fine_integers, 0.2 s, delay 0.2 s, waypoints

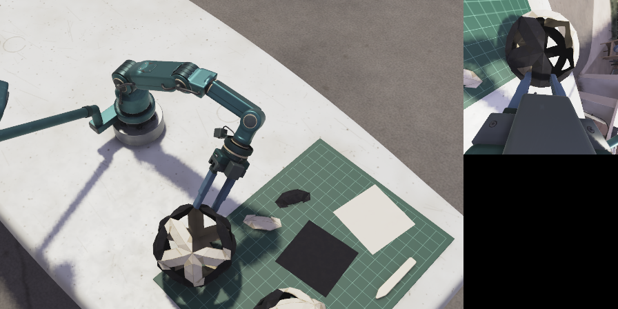R 400 -119 871, 1 -67 -74, -50 -64 58, 39. Camera 917 -587 2027, -40 43 -81, 73 68 0
40010,-11937,87059,23363,-6267,2516,3916

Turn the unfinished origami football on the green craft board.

39821,-12474,87059,23777,-4845,3071,3659
